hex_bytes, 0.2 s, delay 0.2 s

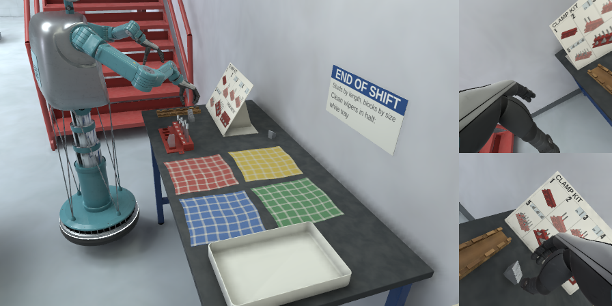R -206 723 1850, 0 100 -1, 92 0 40, 42, tips 15 19 124, 21 75 126, 4 75 125. L -439 585 2132, 0 100 0, -84 0 -55, 96, tips 15 12 123, 21 -106 124, 4 -106 125. Base. Camera 834, 1 49 87, 100 -2 0

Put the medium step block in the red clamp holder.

80D80B84080080080090C800800800800800800800800800800800800800800800000800800800800800800800800800800800800
